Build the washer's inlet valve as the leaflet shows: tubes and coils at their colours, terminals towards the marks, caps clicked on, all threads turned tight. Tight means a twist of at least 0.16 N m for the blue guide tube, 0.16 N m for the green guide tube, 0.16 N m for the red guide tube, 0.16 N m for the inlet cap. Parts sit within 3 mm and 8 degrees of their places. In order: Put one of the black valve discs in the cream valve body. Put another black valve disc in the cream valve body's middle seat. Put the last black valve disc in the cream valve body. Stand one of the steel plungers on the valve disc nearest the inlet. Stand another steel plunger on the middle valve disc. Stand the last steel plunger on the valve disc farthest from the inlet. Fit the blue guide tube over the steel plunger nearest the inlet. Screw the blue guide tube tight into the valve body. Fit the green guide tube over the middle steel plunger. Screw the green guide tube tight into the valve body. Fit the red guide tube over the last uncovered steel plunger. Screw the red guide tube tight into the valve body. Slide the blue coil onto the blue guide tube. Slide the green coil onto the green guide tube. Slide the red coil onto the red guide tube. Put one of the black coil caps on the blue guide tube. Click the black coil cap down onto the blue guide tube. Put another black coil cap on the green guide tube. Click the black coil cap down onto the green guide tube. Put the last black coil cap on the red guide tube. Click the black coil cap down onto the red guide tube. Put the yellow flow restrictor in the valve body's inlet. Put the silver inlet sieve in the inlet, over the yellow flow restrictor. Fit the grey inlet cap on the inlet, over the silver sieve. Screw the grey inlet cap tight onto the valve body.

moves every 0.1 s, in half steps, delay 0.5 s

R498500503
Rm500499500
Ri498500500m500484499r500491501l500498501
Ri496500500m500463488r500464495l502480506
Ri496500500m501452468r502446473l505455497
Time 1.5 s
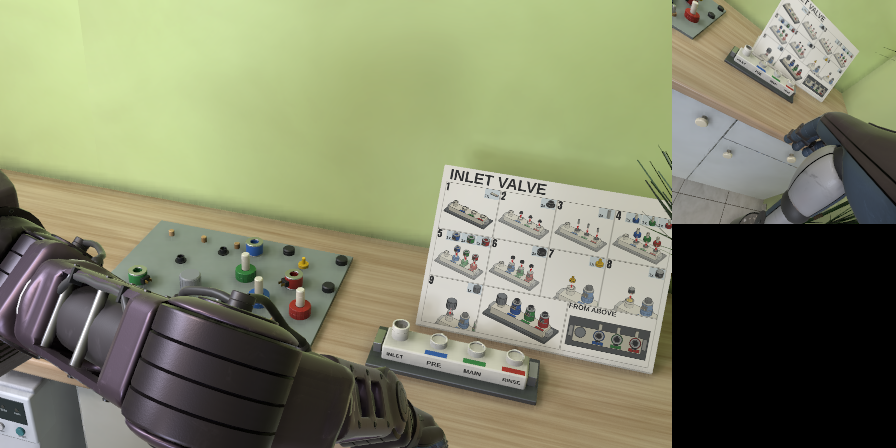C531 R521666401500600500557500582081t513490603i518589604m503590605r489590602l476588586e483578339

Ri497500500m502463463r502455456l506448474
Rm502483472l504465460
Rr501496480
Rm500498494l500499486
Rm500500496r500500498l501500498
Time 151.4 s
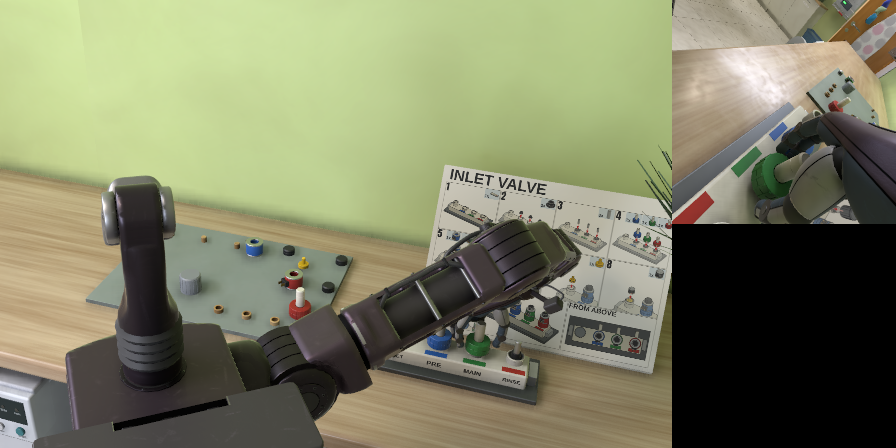C531 R567704505500600500400500506047t513510604i520570605m505569605r492534556l482533550e557632457

R497500500t500505500i500495500m500495500
Rt500504500i500495500m500495500
R498500499500502500500t500504500i500495500m500495500
R498500499500508500500i500498500m500498500
R498500499500532500500t500507499i499497499m500497499r500500499
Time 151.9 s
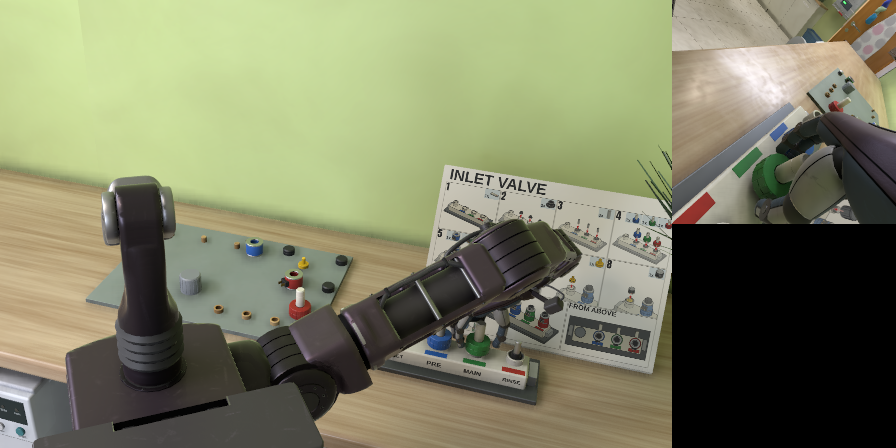C531 R567704505500600500400500506043t513512604i520567605m505567605r492534556l482533550e557632456

R498498499500560500500t501515497i499493499m500493498r500500497l501500498
R496498499500586500500t503522494i498489498m500489496
R496498499500600500500
R496498499500606500500t503523494i499488498m500488497r500500498l501500498
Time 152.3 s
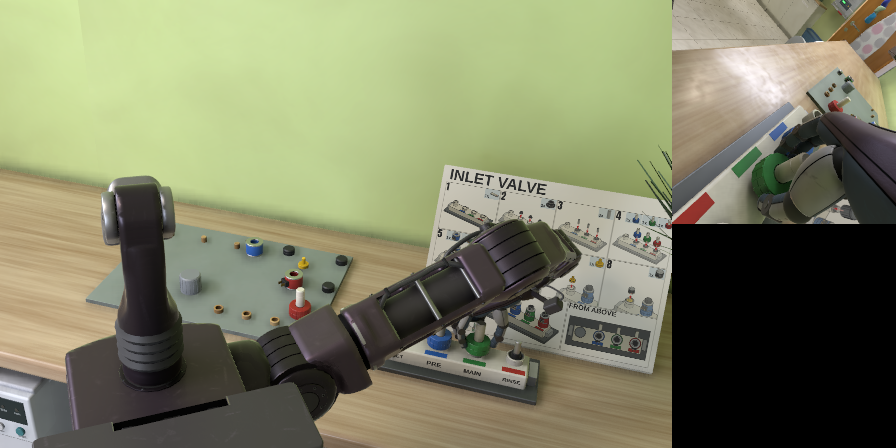C531 R567704505500600500400500508035t513515605i520563605m505563606r492534556l482533550e557632457

R497498500500608500500m500489497r500500498
R497498500500610500500r500500498l500500498
R497498500501608498500t504523494r500500498l500500498
R497498500501608498500
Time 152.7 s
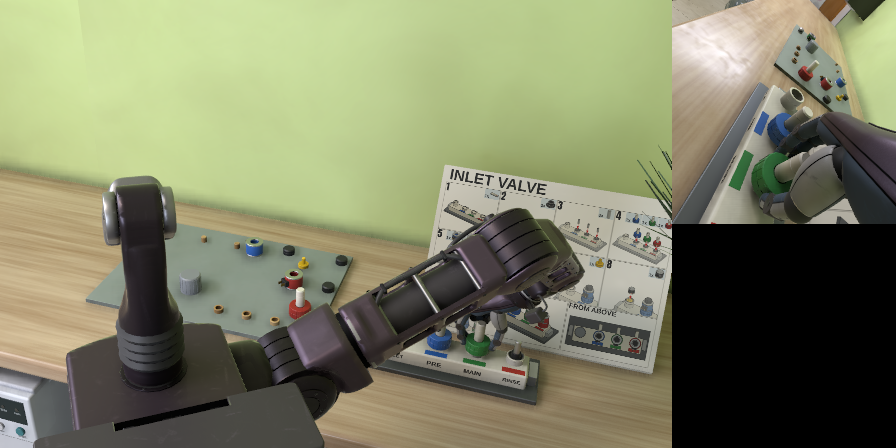C531 R567704505500600500415500552032t512517604i520562605m505562605r492534553l482533548e557625451

R497498500500610500500r500500498l500500498
R496498502500610500500
R496498502500608500500
R496498502500608500500i498489497r500501498l500501499
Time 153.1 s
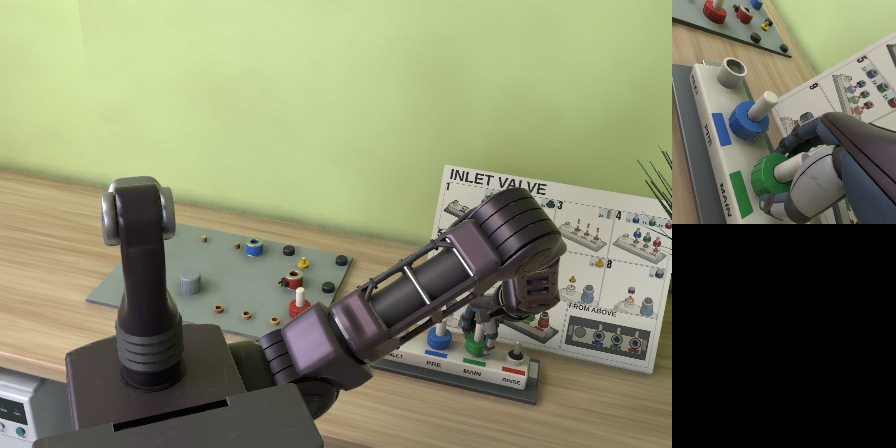C531 R567704505500600500476500597032t512517604i521561605m506561605r492534551l483533546e553613443

R496498502501608498500
R498498503501608498500
R498498503500608500500e500536564
R498498503500610500500e478516581
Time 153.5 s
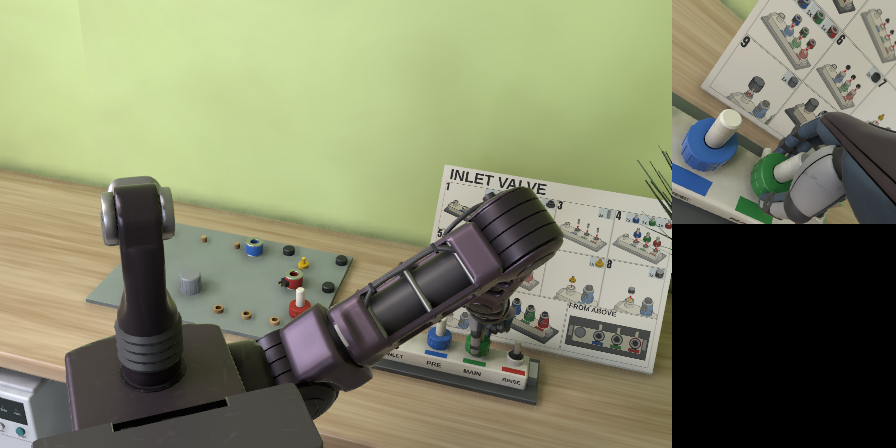C531 R567704504500600500552500585032t513517604i521562606m506561605r492534549l482533544e553611438

R499498502498610499500e451494595
R499498502498608499500e430486600
R500498503500608500500e424494598
R500498503501610498500e427508590
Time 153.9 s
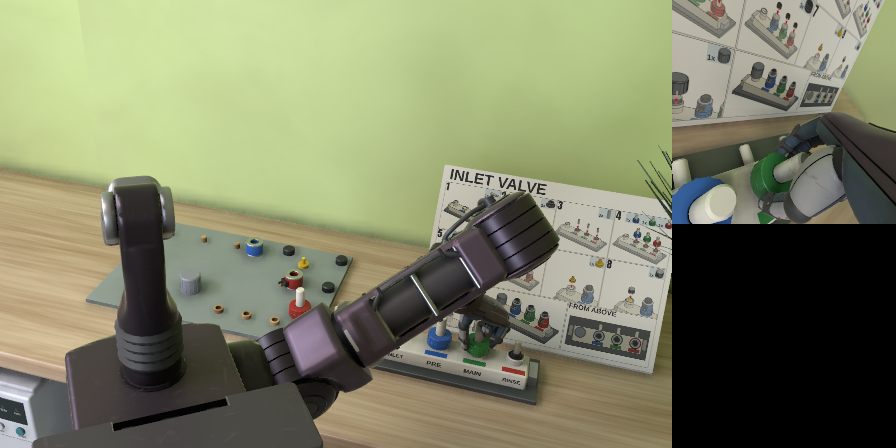C531 R567704504500600500597500525032t513516604i521561605m505561605r492534548l482534543e554616445

R500498503501606498500e442524576
R500498503501596498500e472538552
R502498501503578500500e490538535
R502498501503546500500
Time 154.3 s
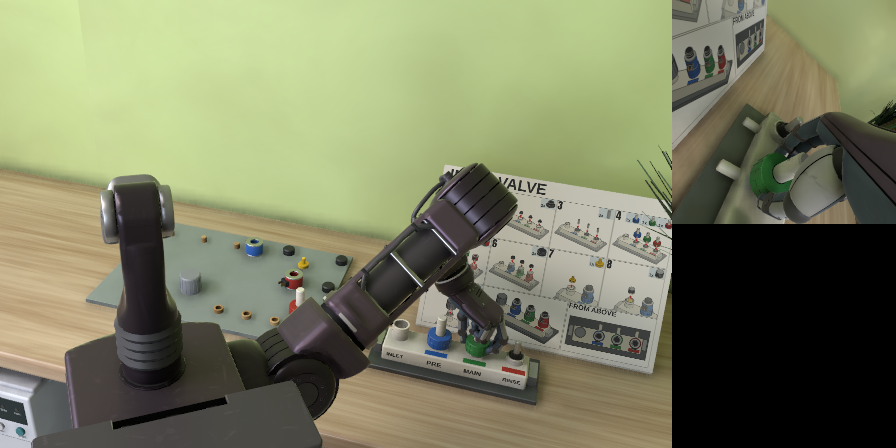C531 R567704504500600499586500449032t513516605i521561605m505560605r492534548l482534543e546616463

R502498501501518498500
Rt505524494r500501499l500501499
hold
Rt504518496i499492499m499492498r500501500
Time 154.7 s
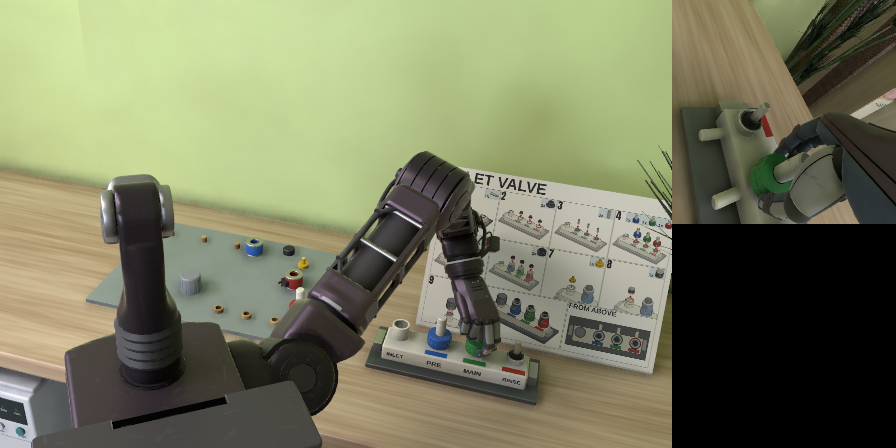C531 R567704504500600499530499405032t513516605i520561605m505561605r492534548l482534543e534619478

Rt501506499i500497499m500497499r500500501l500500501
R502498501500494500500t499499500i500501500m500501500r500499501
R500498500500470500500t499496500i500503500m501503500e487486501
R500498500503440500500t500495500i500504500m500505500l500499500
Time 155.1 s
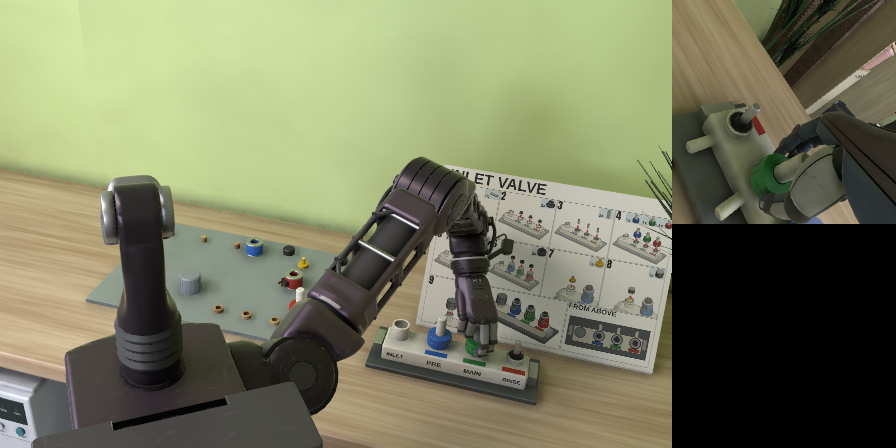C531 R567704504500600500517500401032t512516605i520561605m505561605r492535547l482534543e534622480

R498498499501414498500t500492500i500508500m500507500r500499503l501498502
R498498499500396500500t500495500i499505500m500506499l500500503e499454467
R498498499500392500500t500498500i499502500m500503500l501499503e531462444
R500498497500392500500r500501504e544470433
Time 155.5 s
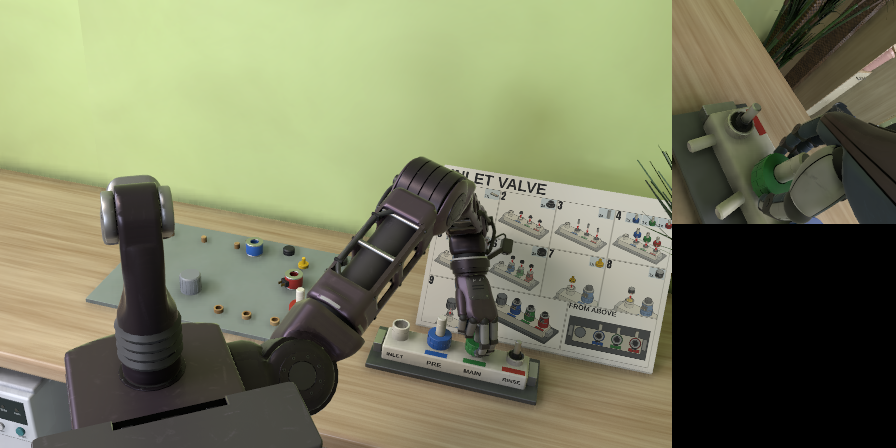C531 R567704505500600499520499402035t512515605i521563605m505563606r492535548l481535543e534622480

R500500500500392500500m500499500l500500501e542476432
R497500500501392498500r500500503l500500501
R497498500501390498500l500500501
R498496499501392498500r500500501l500500501
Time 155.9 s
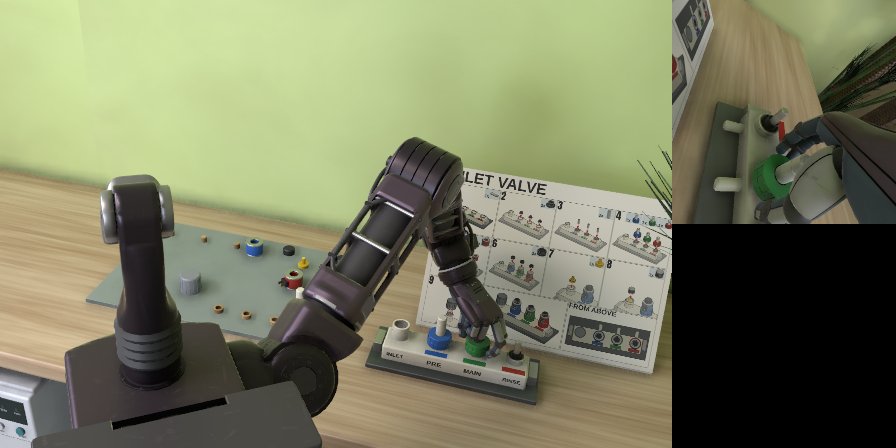C531 R567704505500600500575500434049t512508605i520570605m505570605r492534550l482534546e531614476

R498498499500392500500r500500501l500500501
R498500499500392500500l500500501
R500500500500390500500l500500502
R500498500501392498500
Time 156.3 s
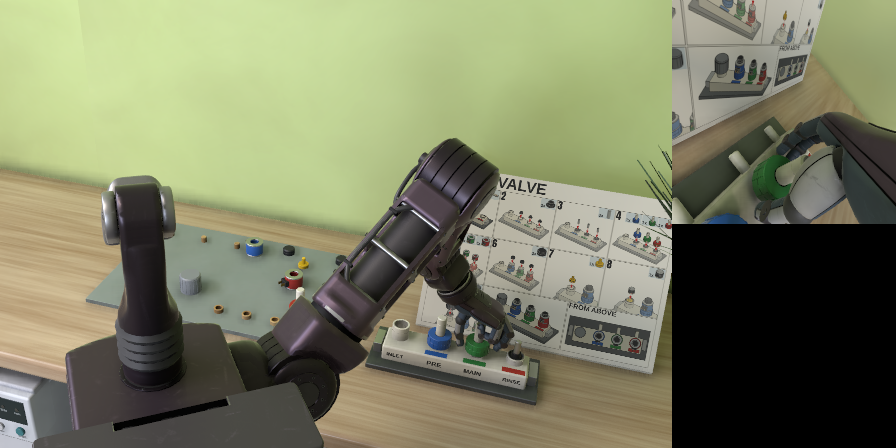C531 R567704505500600500600500506047t512509605i520569605m505569605r492534554l482533547e539608463

R500498500501390498500
R498500499500392500500
R498500499500392500500
R498498499500392500500e534554500
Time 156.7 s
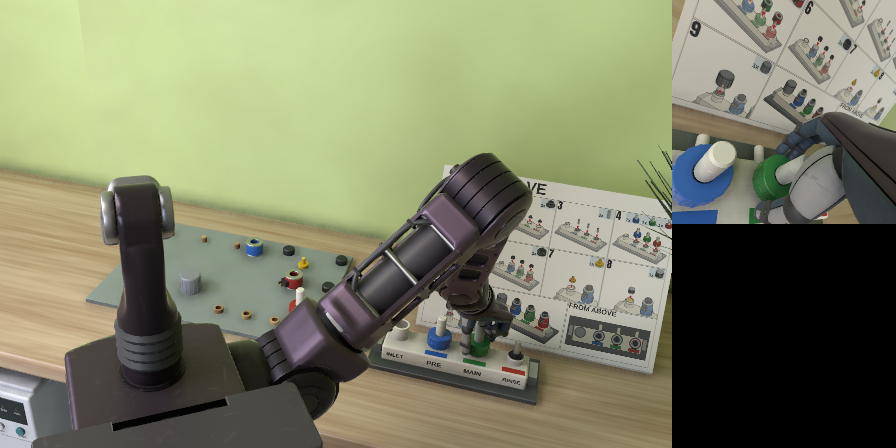C531 R567704505499600500567501575047t512509605i520569605m505569605r492534555l482533549e545606449

R499498502500392500500
R497500500500392500500
R497500500499392502500
R497500500497396500500
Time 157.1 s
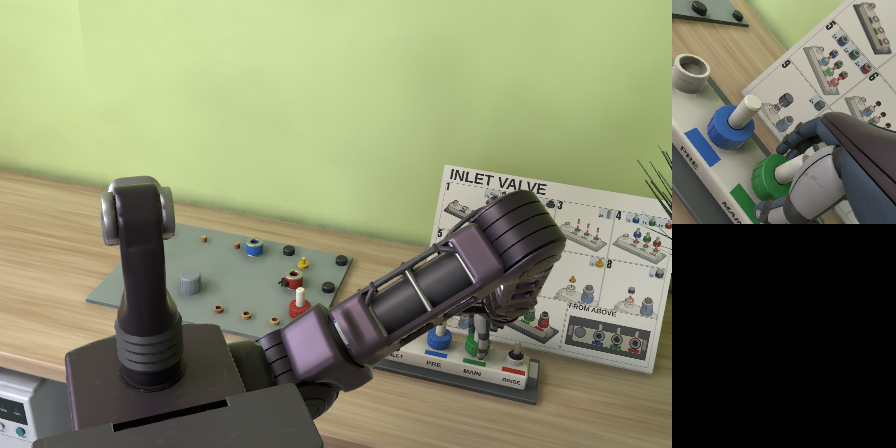C531 R567704505500600500494500600047t512509605i520569605m505569605r492534555l482533550e553612438

R497500500498426499500
R496498499500458500500
R495498496499472502500
R497498498499476502500
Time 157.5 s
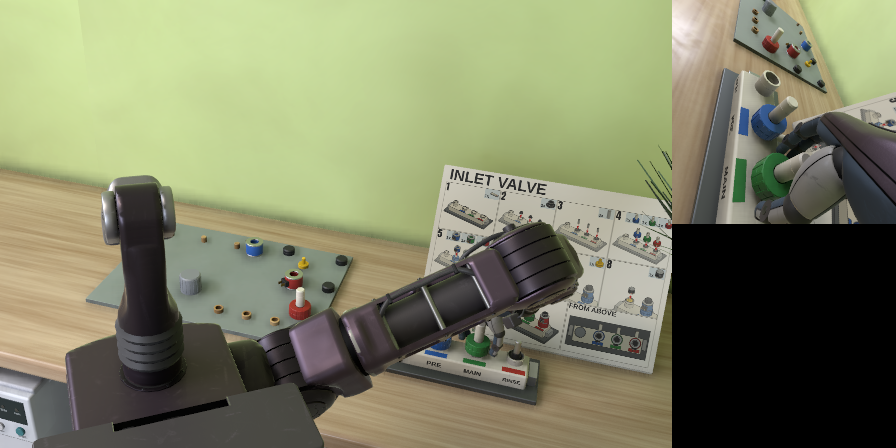C531 R567704505500600501425500566047t512509605i520569605m505569605r492534555l482533550e559623441

R498498499500476500500e494510528
R497500500501476498500e479488542
R496500502501484498500
hold
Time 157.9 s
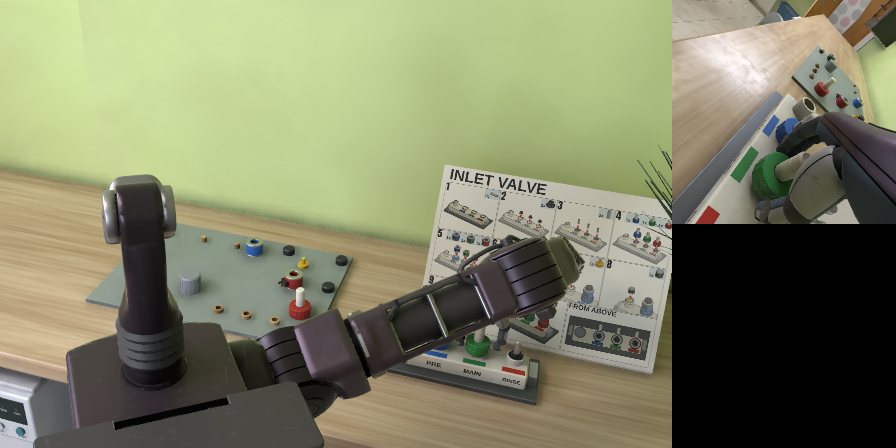C531 R567704505500600500403500524047t512509605i520569605m505569605r492534555l482533550e561633449

R497498500500500500500
hold
hold
R496500499t501505500i500495500m500495500
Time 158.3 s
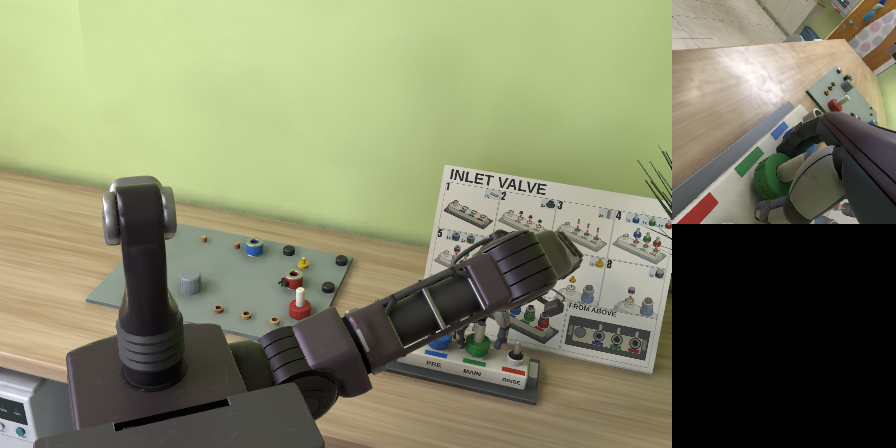C531 R567704504500600500400500507047t512509605i520569605m505569605r492534555l482533550e559633454

R495500496
Ri500495500m500495500
R498498499500502500500t500504500i500495500m500495500
R497498500t500504500i500495500m500495500
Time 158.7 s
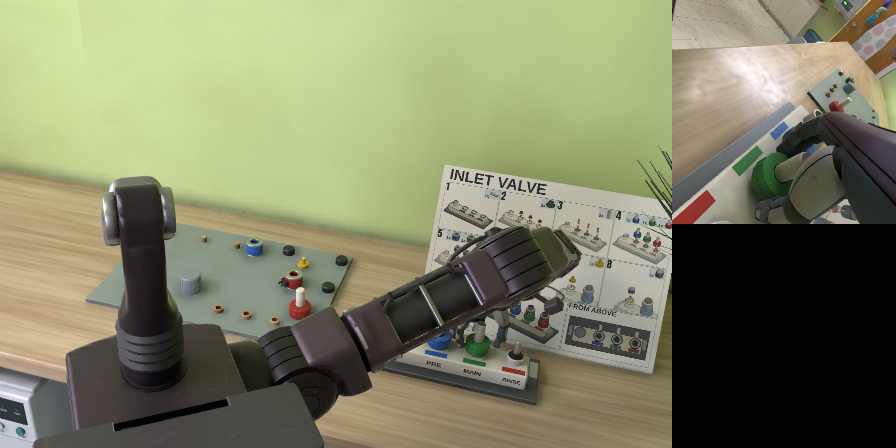C531 R567704505500600500400500506047t512509605i520569605m505569605r492534555l482533550e558633455

R497500500500506500500t500504500i500495500m500499500
R498500499500532500500t500504499i500498499m500498499e497480493
R498500499500560500500t501513498i499495499m500494498r500500499l501500499
R498498499500586500500t502521495i499491498m500490497r500500497l501500498
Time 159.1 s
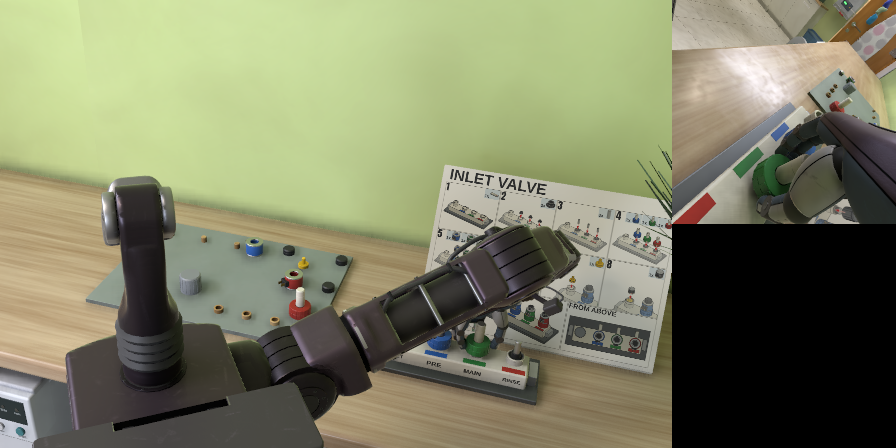C531 R567704504500600500400500506038t513514605i520564605m505564605r492534555l482533550e558633455

R497498500500602500500t502522494i499489498m500488497
R497498500500608500500t502523494i499488498m499488497l500500498
R497498500500608500500r499500498l500500498
R497498500500608500500t503523494r499500498
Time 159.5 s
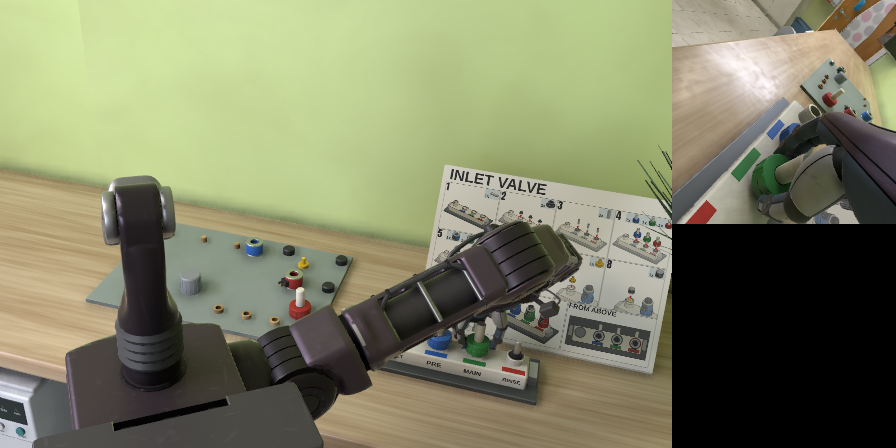C531 R567704505500600500402500521035t512515605i520562605m505563605r492534555l482533550e558631454

R498498499501608498500i498489497r500500498l501500498
R500498500501608498500
R499498502500608500500t504523494r500500498l500500498
R499498502500608500500
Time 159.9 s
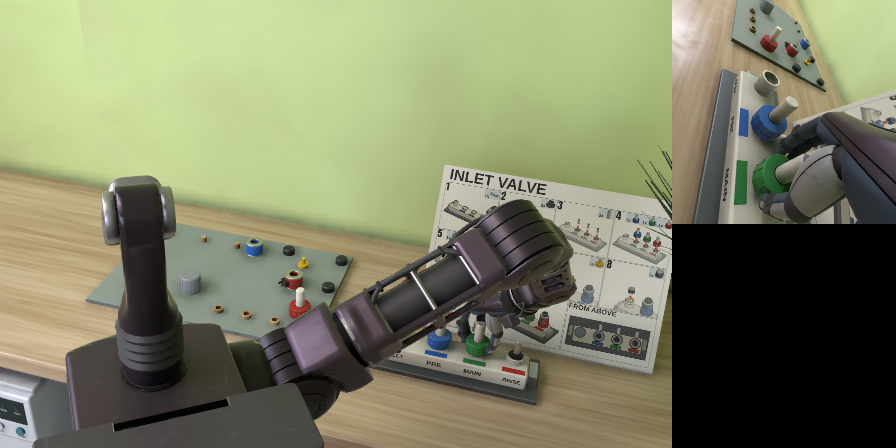C531 R567704505500600500441500581032t512516604i521561605m505562605r492534552l482533548e556619446

R497498500498608499500e502508514
R497498500498606499500r500501498l500501499
R497498500500608497500e498518550
R497498500501608498500
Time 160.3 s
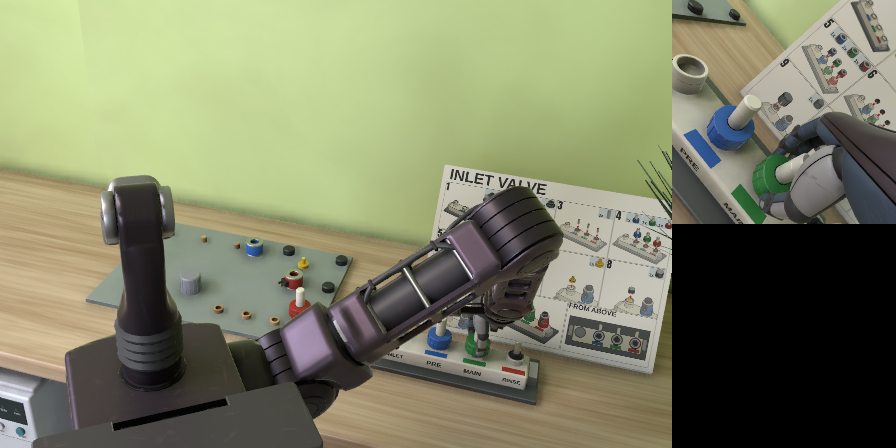C531 R567704505499600500515500599032t512517604i521561605m504562606r492534550l483533546e553611439

R497498500500610500500e500534562
R498498499500608500500e483522574
R498498499498608499500i498488497m501488496r500501499l500501499e454500590
R498498499498610499500e434490598
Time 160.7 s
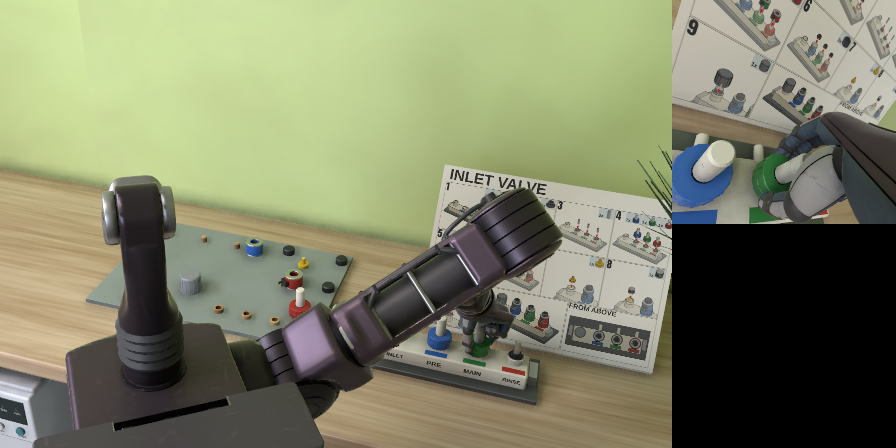C531 R567704505499600500580501560032t513517605i521561605m504562606r492534548l482534544e553612441

R498498499500610500500e426496595
R498498499500606500500e430508585
R498498499502606501500e447526573
R497498500502596501500e468536554
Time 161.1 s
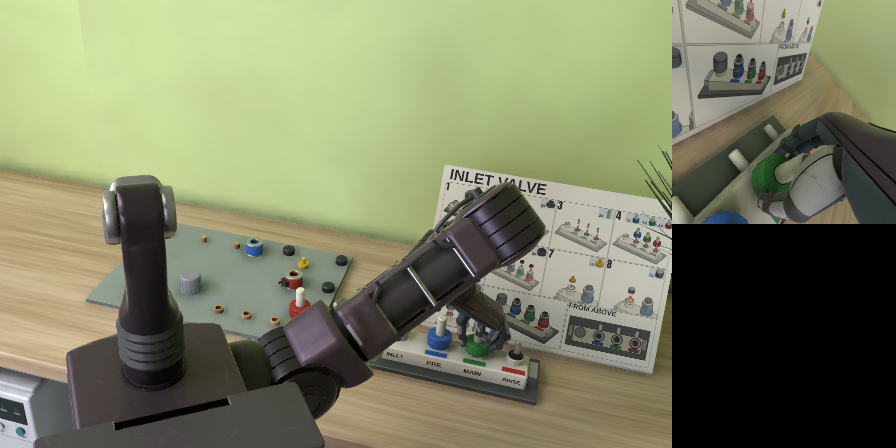C531 R567704504500600500599500486032t514517605i521561605m504561606r492534548l482534544e552617453

R497498500502578501500
R497498500500546500500e501526516
hold
R497498500500502500500
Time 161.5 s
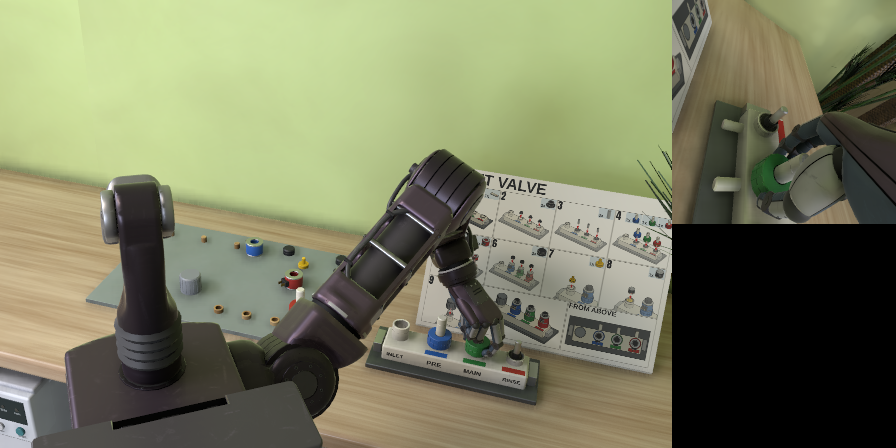C531 R567704504500600499560499420032t514516605i521561605m505561605r492535547l482535543e538616472

hold
hold
Rt501517496i498491498m500491497r500501500
R498498499503494500500t500506499i499497499m500497499r500501500
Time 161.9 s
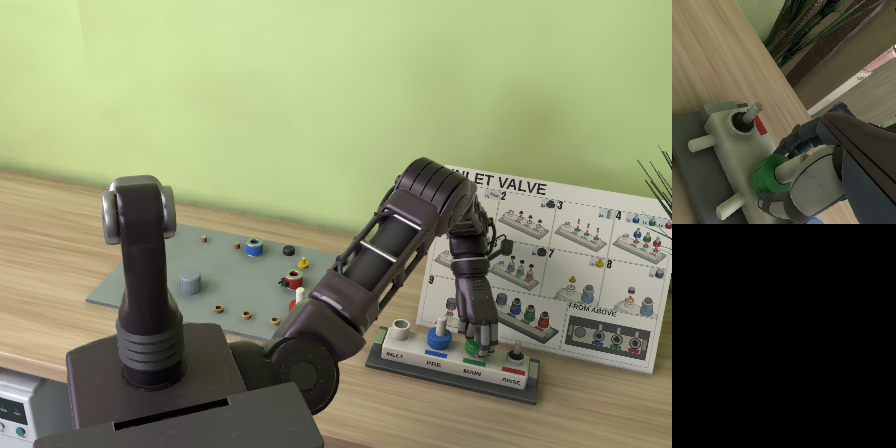C531 R567704504500600500517500401032t513517605i521561605m505562606r492535547l482535543e534622480

R498498499502470501500t500499500i500501500m500501500r500499500
R498498499500440500500t500497500i500503500m500503500r500499500
R498498499498412499500t500495500i500505500m500505500e474456488
R497498498500398500500t499492500i500508500m500507500r500499503l500499503e492452470
R497498498500392500500t499495500i500505500m500505500e523458448
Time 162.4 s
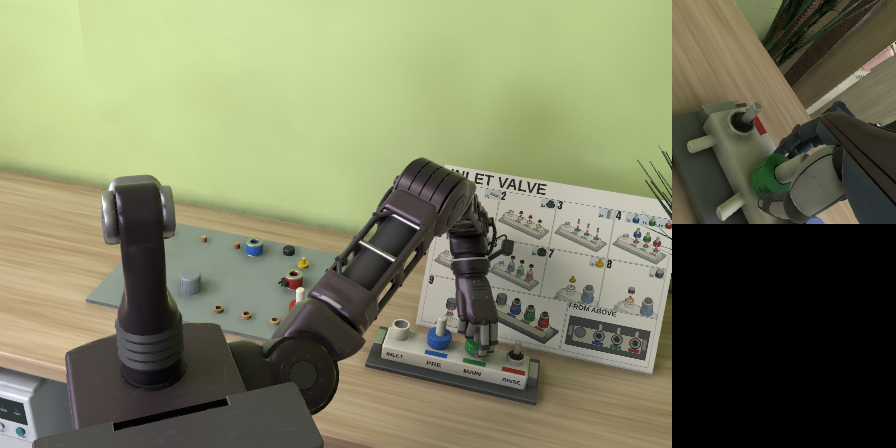C531 R567704505500600499517499401032t513517605i521561605m505562606r492535547l482535543e534623480

R498498499500392500500m500502500r500499506l501498505e540468435
R501500498501390498500l500500503e545476429
R498500499501390498500t500501500
R497498500500392500500r500500502l500500501
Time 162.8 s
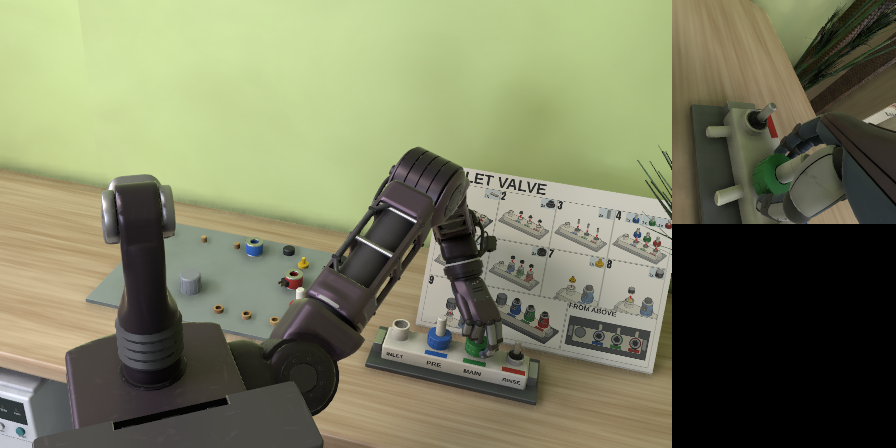C531 R567705505500600500552500414039t514514605i520565605m505565606r492535547l482535543e531617479

R497496500500392500500r500500502l501499502
R498498499500390500500
R500500497501392498500
R498500499501392498500l500500501
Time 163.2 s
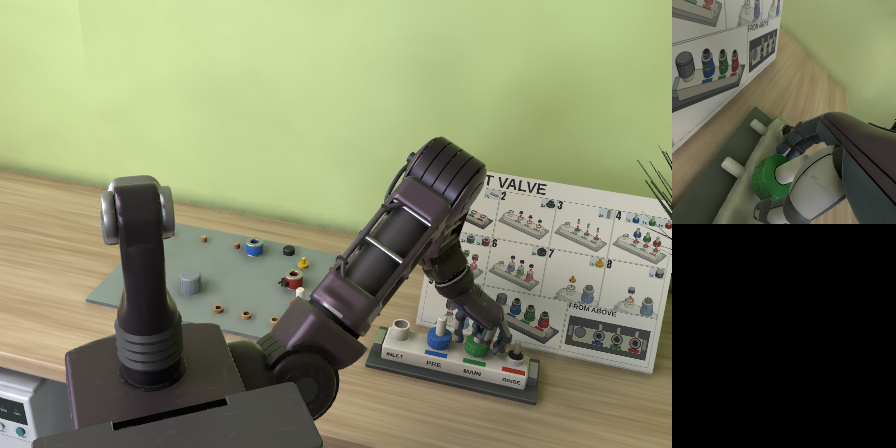C531 R567704504500600500597500477048t513509605i520570605m505570606r492534552l482533547e537609466

R500498500500392500500
R500498500500390500500
R500500500500390500500
R498500499500392500500
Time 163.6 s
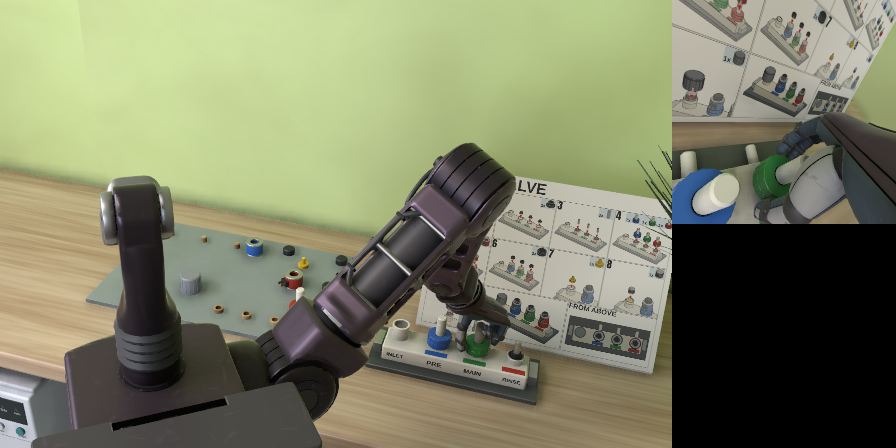C531 R567704505500600499585501552047t513510605i520570605m505570606r492534555l482533549e543606453

R498500499500392500500e536554499
R497498500500392500500
R497500500500392500500
R497500500499392502500
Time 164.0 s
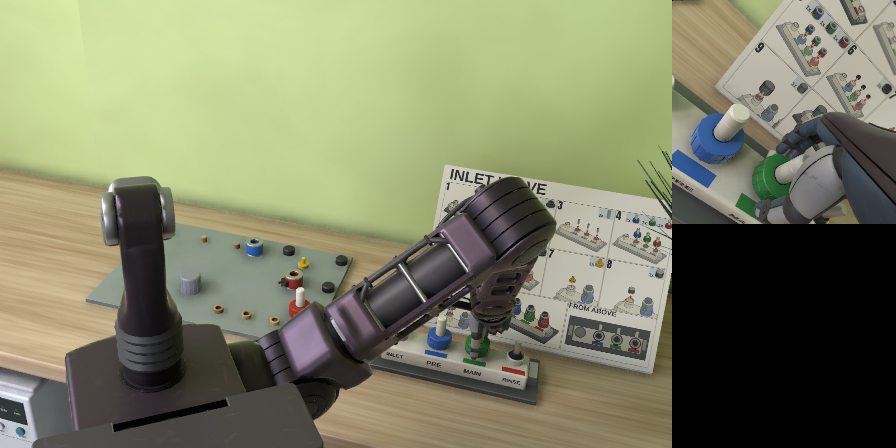C531 R567704505500600500523500597047t513510605i520570605m505570606r492534555l482533550e552610440

R497500500499398502500
R497498500499422502500
R496498499498450499500
R496498499498468499500
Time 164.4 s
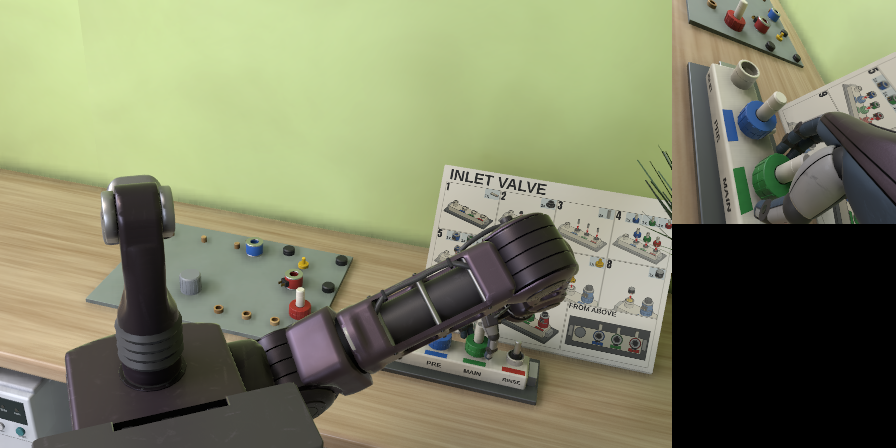C531 R567704504501600500447500585047t513510605i520570605m505570606r492534555l482533550e558620439

R497498498500472500500e497518525
R498500499500472500500e485500538
R496500502500482500500
hold
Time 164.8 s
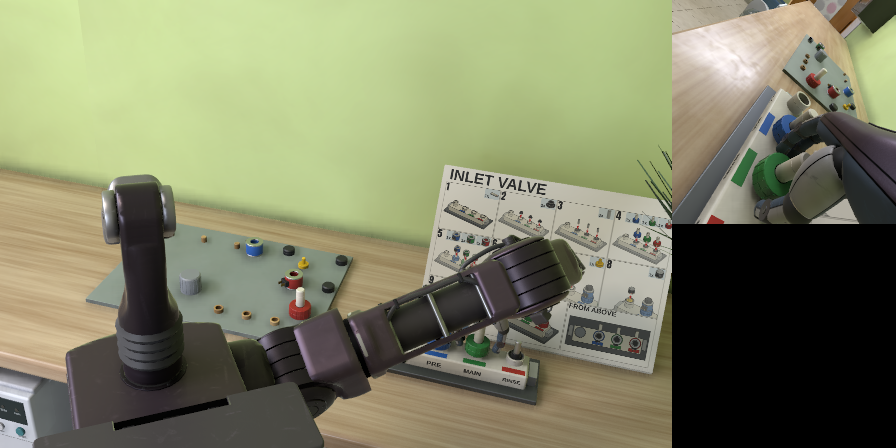C531 R567705505500600500405499531047t513510605i520570605m505570606r492534555l482533550e561632448

R496498499
R497500498500500500500
Rt500505500i499495500m500495500
hold
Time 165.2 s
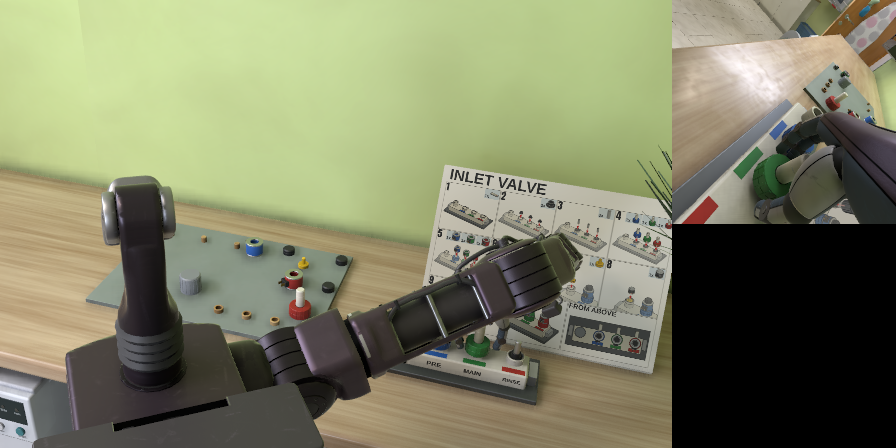C531 R567704504500600500400500509047t513510605i520570605m505570606r492534555l482533550e560635453

Ri500495500m500495500
R498498499500502500500t500504500i500495500m500494500
Rt500504500i500495500m500494500
Rt500499500i500495500m500499500
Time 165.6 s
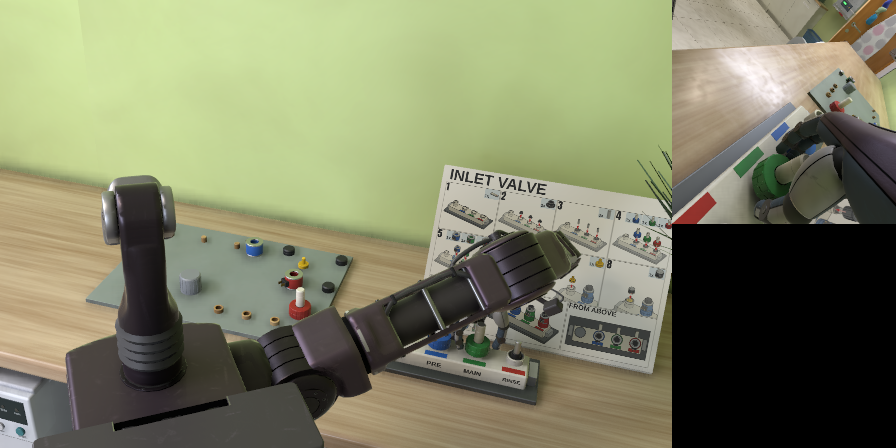C531 R567704504500600500400500506047t513510605i520570605m505569606r492534555l482533550e559634454

R498500499500506500500t500504499i500498500m500497499
R498500499500532500500t501514497i499495499m500493497r499500499l500500498
R498500499500560500500t502523494i499492498m500489496r500500497
R498498499501586498500t501516497i499494499m499492498
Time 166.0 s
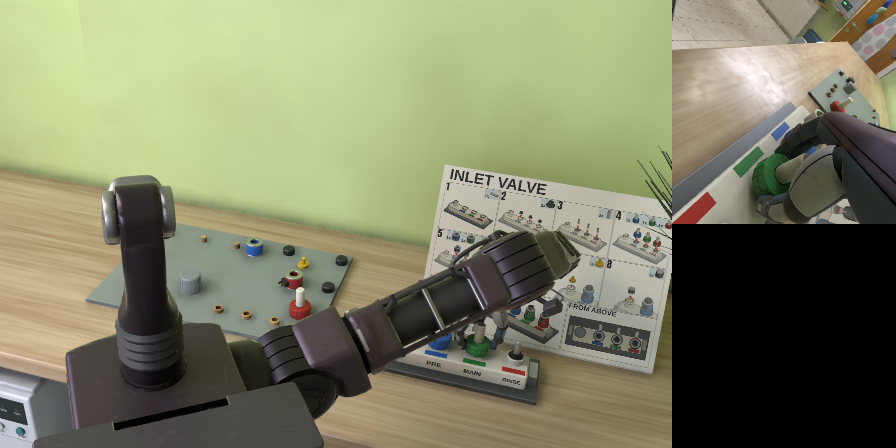C531 R567705505500600500400500506037t513514605i520564605m505563606r492534555l482533550e559634454

R497498500500602500500i499494499m499492498l501500498
R497498500500610500500t501517496i499493498m499491497r500500498
R497498500500608500500t502520495i499491498m500490496r500500498l501500498
R497498500501610498500t503522494i499491498m500489496r500500498l500500498
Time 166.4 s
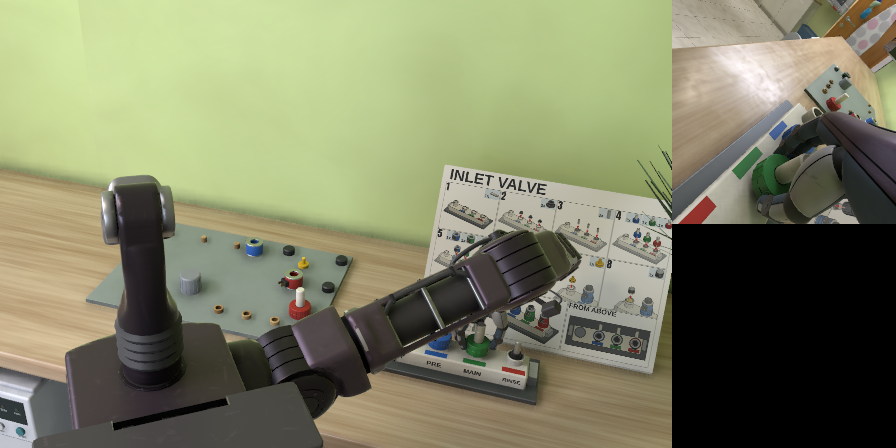C531 R567705505500600500401500515034t513515604i520562605m506562606r492534555l482533550e559633453

R499498502501608498500r500500498
R500498500500608500500r500500498l500500498
R499498502500606500500
R499498502498608499500
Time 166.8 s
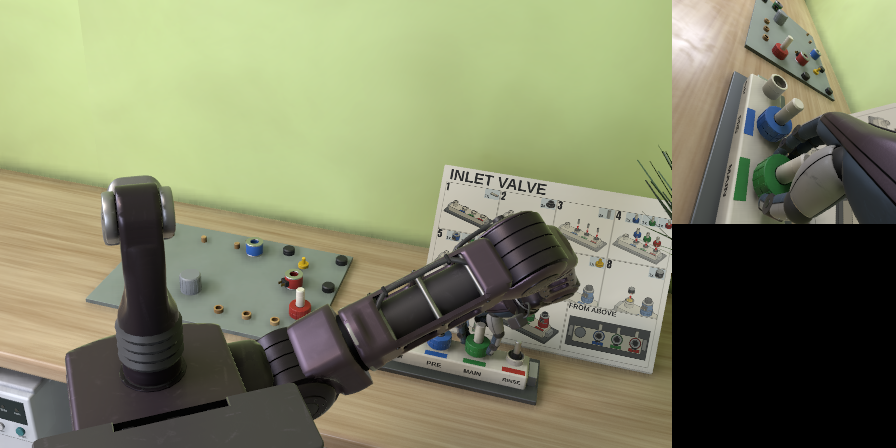C531 R567705505499600500433500574033t512516604i520561605m505562605r492534552l483533547e557621444

R497498500498608499500i499490498r499501499l500501499
R497498500500608497500
R498498499501608498500
R500498500500608500500
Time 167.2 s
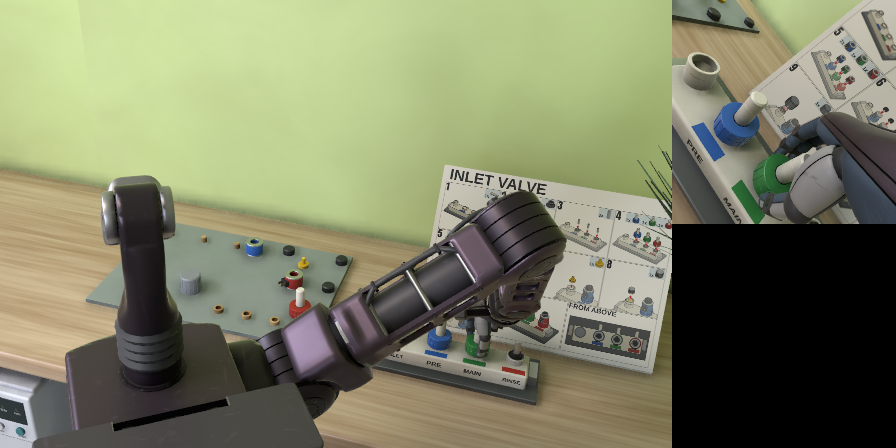C531 R567705505499600500506500600032t513516604i520561605m505562605r492533549l482533545e553612439

R500498500500608500500t502521495r500501499l500501499e496530559
R498498499498608499500e485524568
R498498499498608499500e460506582
R498498499498610499500e436494592
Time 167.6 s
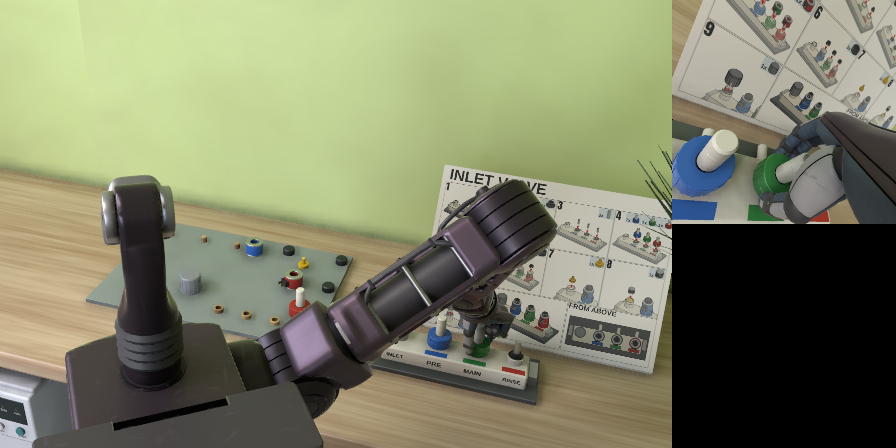C531 R567705505499600500574500567032t513517604i520561605m505562605r492534548l482534544e552611443

R497498498500608500500e426498592
R497498498500608500500e437514580
R498498499502606501500e457530565
R498498499502596501500e475538548
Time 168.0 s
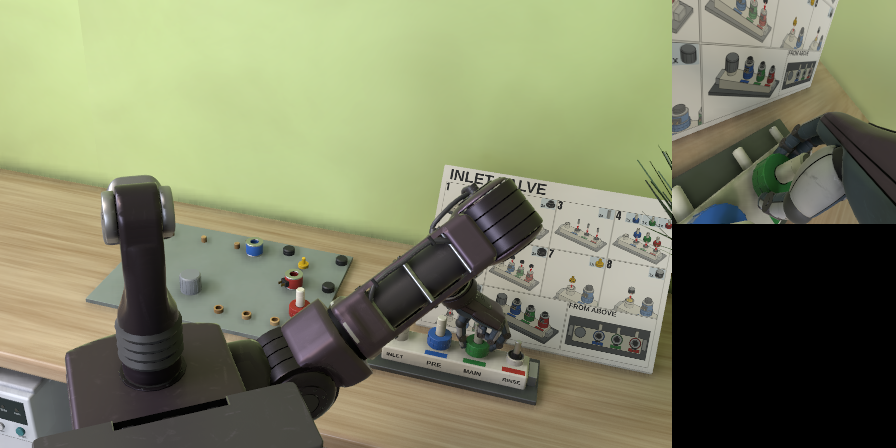C531 R567705505500600500600500495033t513516604i521561605m505562605r492535547l482535543e550616455

R498498499502578501500
R496498499500546500500
Rt502518495i498492498m500491497r500501500
Rt502516497i498493499m500491498
